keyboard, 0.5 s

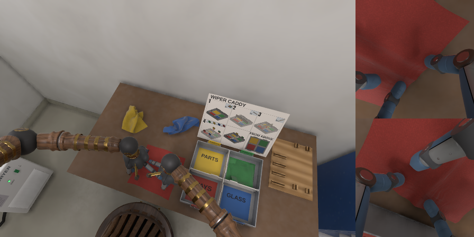R -28 1063 211, 0 100 0, 56 0 83, 54, tips 0 -37 179, 146 0 157, 0 37 179, -146 0 158. L -212 1063 286, -1 100 -1, -56 -1 -83, 52, tips 0 36 178, 146 0 157, 0 -36 179, -146 0 158. Base. Camera 1090, 0 88 48, 100 0 0

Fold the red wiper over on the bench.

R> d3 w1 e3 x21 thumb 0 10 -4 index -4 0 3 middle 0 -14 -6 ring 4 0 3 L> d5 s2 e2 x9 thumb 0 -3 0 middle 0 3 0 ring 0 0 -1
